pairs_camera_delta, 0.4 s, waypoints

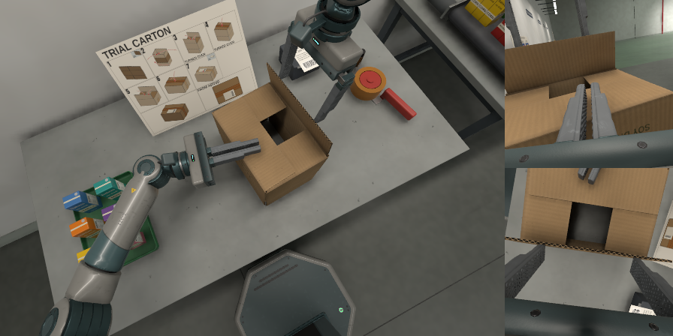R 113 -169 568, -10 38 92, -54 -80 27, 128. L 6 -54 621, 97 -25 5, 26 92 -29, 8. Base. Camera 807, -4 -30 -95

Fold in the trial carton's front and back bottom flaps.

R: position x=-40 y=+32 z=+17 rotation rx=-0.2 ry=-0.2 rz=-0.2 | L: position x=+0 y=+4 z=+11 rotation rx=-0.4 ry=-0.5 rz=+0.2 grip=+1 | base forward=+0 left=+0 turn_left=+0.0
